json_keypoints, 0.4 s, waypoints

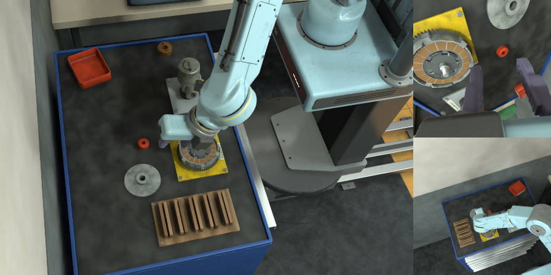R 529 318 93, 37 -14 -92, 93 4 37, 39. Camera 653 800 935, -18 -49 -85, -97 23 7
{"arm": {"points": [484.1, 334.4, 203.3, 501.2, 316.6, 82.2, 556.0, 319.0, 104.0]}}

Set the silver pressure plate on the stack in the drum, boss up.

{"arm": {"points": [582.2, 341.0, 177.0, 561.1, 336.4, 55.3, 619.9, 338.9, 59.4]}}
